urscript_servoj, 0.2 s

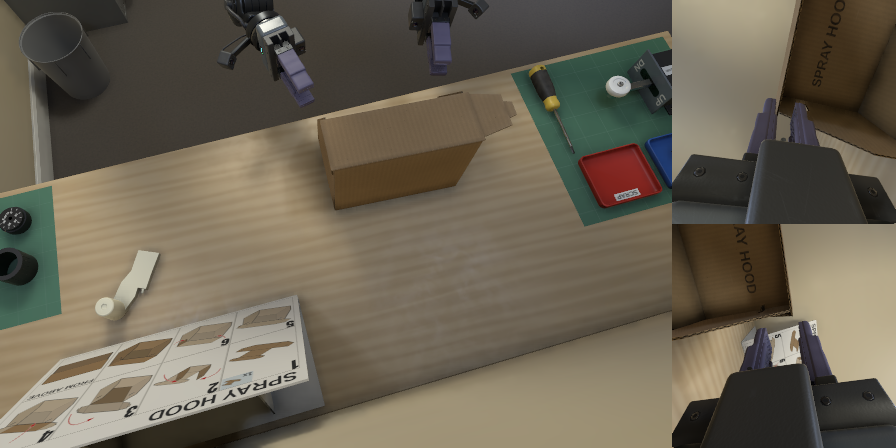R joints 9 42 -102 105 65 10 -66, 276 -53 172, 82 58 -2, 0 3 100, 32. L joints -42 23 -55 106 71 29 -72, 203 170 181, 99 12 -2, -2 -4 -100, 19. Torso joints 786. Base. Camera 728 55 819, -33 -4 -94, -11 99 -1
servoj([0.1543, 0.7247, -1.7787, 1.8341, 1.1411, 0.1780, -1.1560]) # right
rq_move(168) # right
servoj([-0.7277, 0.4087, -0.9520, 1.8539, 1.2336, 0.5046, -1.2645]) # left
rq_move(204) # left
set_torso([0.786])
set_base([0.000, 0.000, 0.0000])

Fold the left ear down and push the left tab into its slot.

servoj([0.1138, 0.5992, -1.7743, 1.8038, 1.1753, 0.1530, -1.2289]) # right
servoj([-0.8200, 0.4032, -0.8422, 1.8843, 1.2136, 0.5161, -1.1936]) # left
set_base([0.000, 0.000, 0.0001])
